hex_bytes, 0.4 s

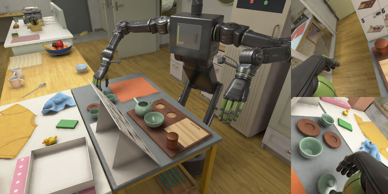R -304 625 1160, 0 100 0, -54 0 -84, 43, tips 15 18 124, 21 76 125, 4 76 125, -12 77 122, -27 79 110. L 310 467 632, 0 100 0, 62 0 78, 96, tips 15 12 123, 21 -104 125, 4 -106 126, -12 -107 122, -28 -104 102. Base. Camera 1444, -2 52 85, 100 3 0

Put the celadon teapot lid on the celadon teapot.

81E7FB95681981681A8D7800800800800800800800800800800800800800800800800800800800800800000800800800800800800800800800800800800800800800800800800
